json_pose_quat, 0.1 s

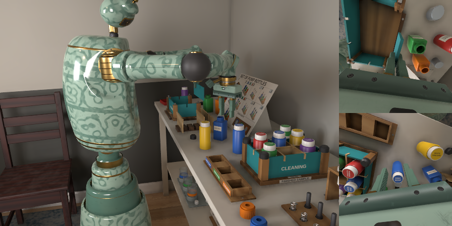R 498 -216 991, 0 0 -100, -50 86 0, 40. L 555 475 981, 0 0 -100, 100 2 0, 5. Base. Camera 79 -1315 1325, 16 95 -27, 98 -17 -4
{"right": {"position": [0.498, -0.216, 0.991], "rotation": [0.002, 0.260, -0.966, 0.000], "gripper": 0.040}, "left": {"position": [0.555, 0.475, 0.981], "rotation": [0.001, 0.701, 0.713, -0.001], "gripper": 0.005}, "base": [0.000, 0.000, 0.000]}

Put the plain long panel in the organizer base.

{"left": {"position": [0.542, 0.523, 0.989], "rotation": [0.002, 0.704, 0.710, 0.000], "gripper": 0.000}}
